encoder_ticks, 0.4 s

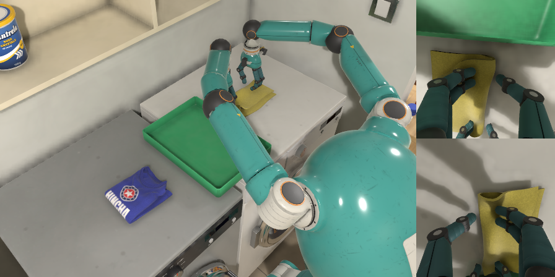R joints 131 56 -98 67 112 -86 -148, 633 -196 24, -3 1 -100, -100 -7 3, 33, tips 0 -26 145, 12 25 146, -12 25 146. L joints 136 23 -99 45 -61 84 54, 623 -41 23, -1 -4 -100, 99 11 -1, 35, tips 0 27 145, 12 -25 146, -12 -26 146. Torso joints 335. Base. Camera -213 726 1003, 53 -44 -72, -65 -76 -1
3543,2685,936,2814,3320,1074,366,33,0,-26,145,12,25,146,-12,25,146,3597,2315,918,2565,1354,3003,2660,35,0,27,145,12,-25,146,-12,-26,146,335,0,0,2048

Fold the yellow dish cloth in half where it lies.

3542,2692,936,2828,3317,1079,373,28,0,-23,145,12,21,146,-12,22,146,3598,2321,917,2584,1352,2996,2671,27,0,22,145,12,-22,146,-12,-22,146,335,0,0,2048
